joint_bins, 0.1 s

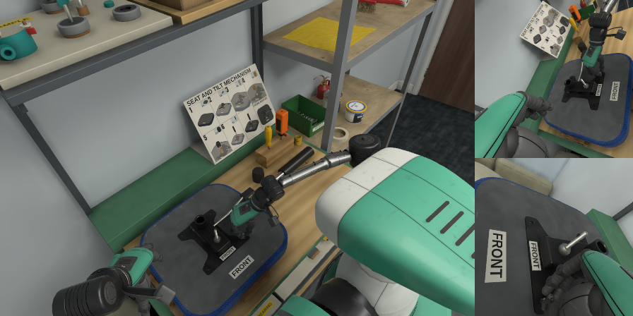R joints 77 42 -85 115 62 -55 23, 437 3 117, -1 -1 -100, 58 81 -1, 2, tips 16 38 124, 24 54 125, 6 55 125, -10 42 59, -21 40 54. L joints 95 96 -50 116 121 -89 -16, 343 338 418, 1 0 -100, -70 71 -1, 96, tips 15 12 123, 21 -106 124, 4 -106 125, -13 -107 122, -28 -104 102. Torso joints 272. Base. Camera -8 368 1027, 55 -46 -69, -69 -72 -8

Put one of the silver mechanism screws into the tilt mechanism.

127 128 128 127 128 129 127 0 128 128 128 128 128 128 128 128 128 128 128 128 128 128 128 128 128 128 128 128 128 128 255 128 128 128 128 128 128 128 128 128 128 128 128 128 128 128 128 128 128 128
